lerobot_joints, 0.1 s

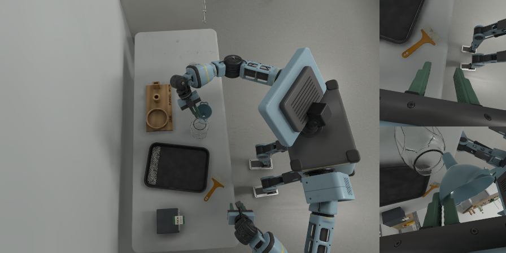R joints 97 36 -57 67 -68 106 114, 542 -207 217, -40 57 -72, -92 -30 27, 6. L joints 75 74 -45 121 -71 78 -53, 401 268 205, -3 -55 -83, -100 8 -2, 40. Torso joints 407. Base. Camera 617 352 1562, -2 -35 -94, -100 9 -1
{"right_j1.pos": 97.4, "right_j2.pos": 35.6, "right_j3.pos": -57.1, "right_j4.pos": 67.1, "right_j5.pos": -67.7, "right_j6.pos": 106.4, "right_j7.pos": 114.0, "right_grip.pos": 5, "left_j1.pos": 75.4, "left_j2.pos": 73.9, "left_j3.pos": -45.0, "left_j4.pos": 121.2, "left_j5.pos": -70.7, "left_j6.pos": 77.8, "left_j7.pos": -53.4, "left_grip.pos": 37, "t1.pos": 406.6, "forward.pos": 0.0, "left.pos": 0.0, "turn_left.pos": 0.0}

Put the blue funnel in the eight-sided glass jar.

{"right_j1.pos": 97.5, "right_j2.pos": 34.1, "right_j3.pos": -57.3, "right_j4.pos": 65.7, "right_j5.pos": -68.6, "right_j6.pos": 105.3, "right_j7.pos": 112.9, "right_grip.pos": 0, "left_j1.pos": 75.4, "left_j2.pos": 73.9, "left_j3.pos": -45.0, "left_j4.pos": 121.2, "left_j5.pos": -70.7, "left_j6.pos": 77.8, "left_j7.pos": -53.4, "left_grip.pos": 37, "t1.pos": 406.7, "forward.pos": 0.0, "left.pos": 0.0, "turn_left.pos": 0.0}
